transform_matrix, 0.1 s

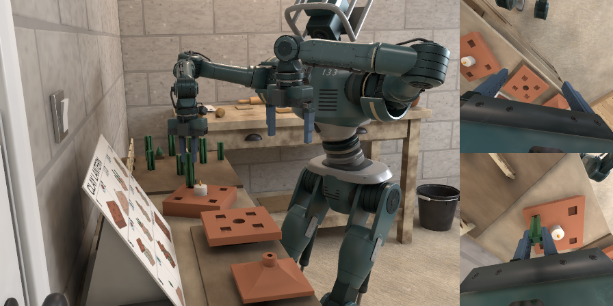R 468 -186 134, 0 0 -100, -56 83 0, 22. L 404 159 246, 0 0 -100, 0 100 0, 110. Base. Camera 1225 907 479, -62 -74 -24, -76 65 -3
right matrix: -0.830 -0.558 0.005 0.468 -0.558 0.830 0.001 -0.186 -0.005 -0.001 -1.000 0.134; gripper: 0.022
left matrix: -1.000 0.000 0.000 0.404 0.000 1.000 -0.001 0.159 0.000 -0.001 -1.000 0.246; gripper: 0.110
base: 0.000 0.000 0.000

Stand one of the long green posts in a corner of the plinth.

right matrix: -0.830 -0.558 0.011 0.469 -0.558 0.830 0.003 -0.186 -0.010 -0.004 -1.000 0.127; gripper: 0.016
